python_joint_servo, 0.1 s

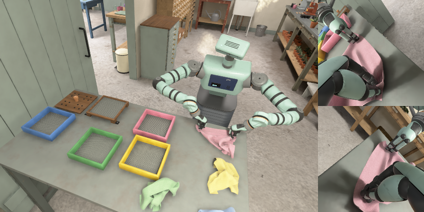R joints 83 59 -58 106 119 -73 -7, 513 -78 12, 0 -3 -100, 4 100 -3, 0, tips 12 41 104, 18 38 104, 4 38 105. L joints 72 63 -45 108 121 -81 -6, 515 128 13, -1 3 -100, -9 100 3, 0, tips 14 -37 105, 17 -46 105, 4 -41 105. Torso joints 110. Base. Camera 1404 -91 858, -74 -22 -63, -32 94 4
right.servo_j([1.451, 1.034, -1.017, 1.858, 2.082, -1.271, -0.121])
right.gripper.move(0.000)
right.move_thumb(0.012, 0.041, 0.104)
right.move_index(0.018, 0.038, 0.104)
right.move_middle(0.004, 0.038, 0.105)
left.servo_j([1.255, 1.091, -0.783, 1.886, 2.104, -1.417, -0.113])
left.gripper.move(0.000)
left.move_thumb(0.014, -0.037, 0.105)
left.move_index(0.017, -0.046, 0.105)
left.move_middle(0.004, -0.041, 0.105)
torso.move(0.110)
base.move(0.000, 0.000, 0.000)

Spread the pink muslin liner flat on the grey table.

right.servo_j([1.455, 1.039, -1.015, 1.860, 2.091, -1.276, -0.120])
right.move_thumb(0.016, 0.061, 0.094)
right.move_index(0.016, 0.027, 0.098)
right.move_middle(0.004, 0.035, 0.102)
left.servo_j([1.260, 1.095, -0.783, 1.887, 2.111, -1.421, -0.110])
left.move_thumb(0.017, -0.067, 0.087)
left.move_index(0.016, -0.027, 0.095)
left.move_middle(0.004, -0.030, 0.099)
